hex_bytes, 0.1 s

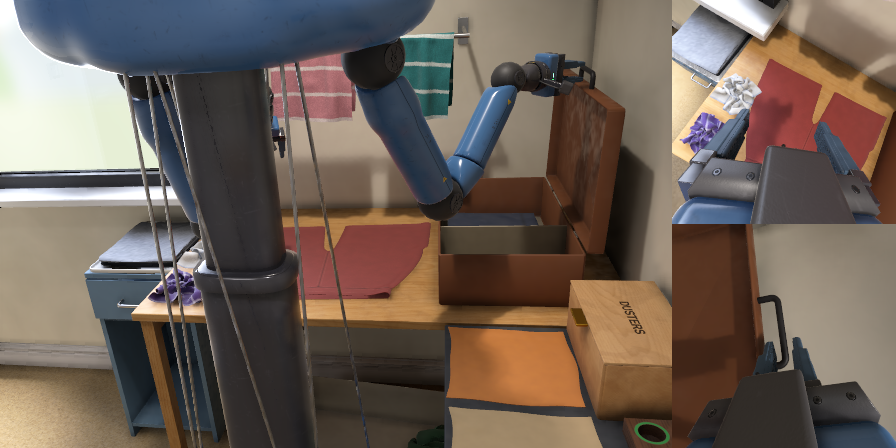R 565 240 1436, 87 6 49, 6 -100 0, 25. L -232 410 1525, -11 80 59, 98 0 19, 94. Base. Camera 1516, -3 38 92, 100 8 0

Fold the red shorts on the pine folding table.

8078047D9800800800BAC800800800800800800000800800800
